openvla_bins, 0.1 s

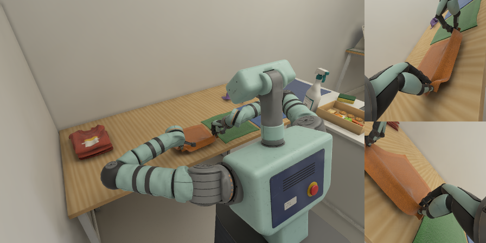R 177 69 1150, -4 77 64, -56 -55 62, 0, tips 12 33 105, 18 44 105, 3 41 107. L -4 128 1073, 5 75 66, -5 67 -75, 0, tips 15 -34 105, 18 -47 106, 4 -44 105. Base. Camera 1523, -4 -84 -55

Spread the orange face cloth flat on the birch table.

127 129 128 126 130 127 0 128 128 128 128 128 128 128 128 128 127 129 128 126 128 128 0 128 128 128 128 128 128 128 128 128 128 128 128
